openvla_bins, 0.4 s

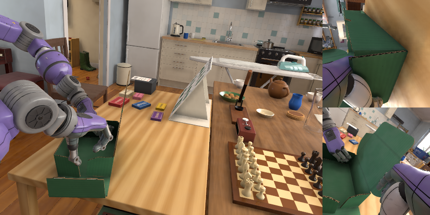R -171 105 564, 0 83 56, 53 -48 70, 51, tips 17 8 124, 16 91 125, 4 57 110, -11 43 96. L -202 88 863, 71 56 42, -17 -45 88, 5, tips 13 -37 123, 21 -57 124, 4 -57 124, -13 -57 122. Base. Camera 1230, 11 -92 -36

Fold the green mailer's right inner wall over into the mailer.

128 128 128 128 128 128 255 126 122 127 131 132 127 128 149 131 128 159 135 128 128 128 128 128 128 1 128 128 128 128 128 128 128 128 128 128 128 128 128 128 128
